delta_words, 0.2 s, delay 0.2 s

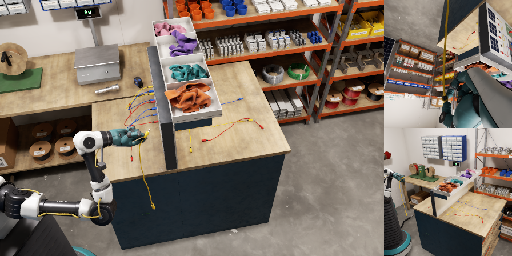R -207 1048 942, 94 -28 18, 17 87 46, 1, tips 18 35 106, 20 57 108, 6 45 63, -10 43 55, -22 42 50. Base. Camera 1691, -2 73 68, 100 3 0

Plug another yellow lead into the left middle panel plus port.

R left 1 down 2 near 4 close 1t502511494i501488493m500500500r500500500l500500500 B520524493
